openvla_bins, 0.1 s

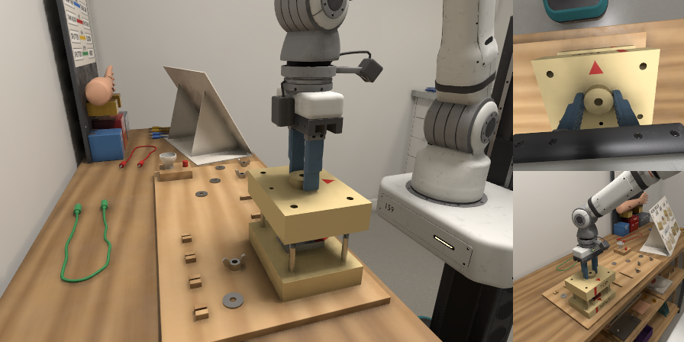R 68 6 474, 1 94 35, 30 33 -90, 40. Camera 328, 0 -94 -35

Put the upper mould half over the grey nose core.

128 129 129 128 128 128 65
